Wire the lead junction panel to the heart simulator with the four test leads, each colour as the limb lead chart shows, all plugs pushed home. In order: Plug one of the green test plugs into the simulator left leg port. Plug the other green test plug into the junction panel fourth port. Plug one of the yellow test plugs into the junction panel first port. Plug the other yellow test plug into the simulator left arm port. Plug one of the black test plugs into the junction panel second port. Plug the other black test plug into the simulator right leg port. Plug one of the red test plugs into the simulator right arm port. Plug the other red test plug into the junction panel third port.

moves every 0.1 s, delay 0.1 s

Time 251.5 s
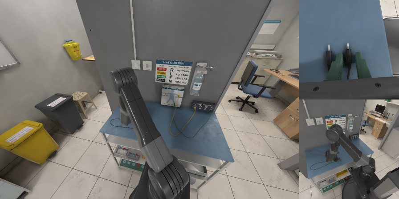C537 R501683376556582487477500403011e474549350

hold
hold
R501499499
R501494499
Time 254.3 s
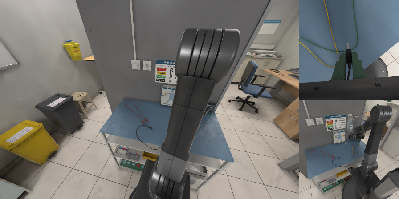C537 R589632373517597516568500427011e534515309

R541522528505485494500
R536525533506485494500
R532526536507486495500
R528527538508487495500
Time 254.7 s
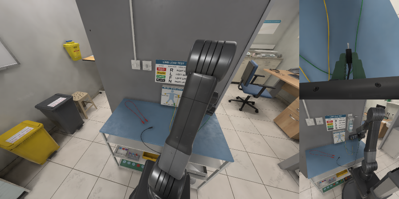C537 R605642387519594528583500443011e546522324

R526527539508487495500
R524528540508487495500
R524528541508488496500
R524527540508488497500
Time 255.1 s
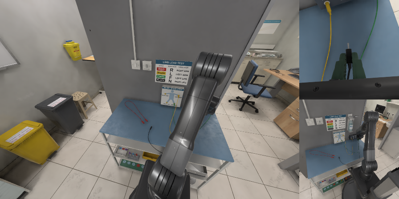C537 R617654404519588543592500460011e558534337

R522527539508488497500
R520526539507490497500
R516525538506492498500
R511523534504494499500
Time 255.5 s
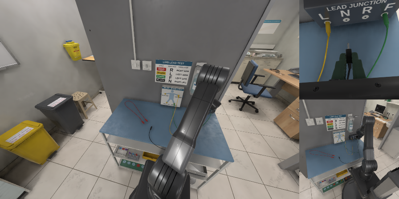C537 R626665421515583554597500474011e569548347

R508520530502497500500
R504514522
R501508514
R499503506
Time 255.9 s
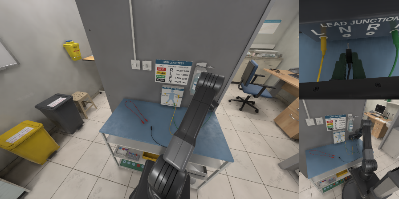C537 R629671431513582556597500477011e572557354

hold
hold
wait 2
R498500500
hold
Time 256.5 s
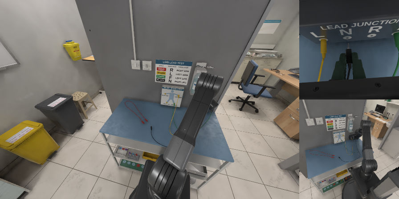C537 R629672431513582556597500477011e572557354

hold
hold
R500500504
R501500509
R501500510
